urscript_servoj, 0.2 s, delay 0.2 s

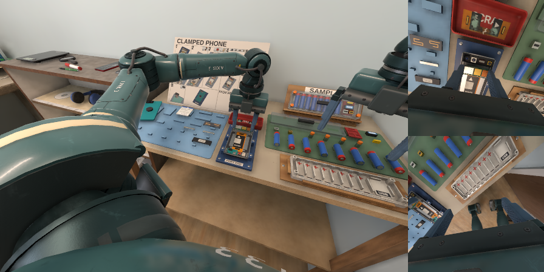R joints 111 3 -91 67 -71 98 -114, 479 38 175, 0 0 -100, 0 -100 0, 110. L joints 99 55 -95 94 -85 92 -114, 490 305 55, 1 0 -100, 47 -88 0, 52. Torso joints 247. Base. Head 48 40. Camera 86 63 384, 51 57 -64, 74 -67 0
servoj([1.9377, 0.0467, -1.5817, 1.1695, -1.2333, 1.7175, -1.9955]) # right
rq_move(0) # right
servoj([1.7289, 0.9668, -1.6603, 1.6321, -1.4850, 1.6030, -1.9868]) # left
rq_move(136) # left
set_torso([0.247])
set_base([0.000, 0.000, 0.0000])
set_head([0.8388, 0.6992])

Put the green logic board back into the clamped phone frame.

servoj([1.7127, 0.9699, -1.6635, 1.6361, -1.4953, 1.5853, -1.9865]) # left
rq_move(141) # left
set_base([0.000, 0.000, 0.0002])
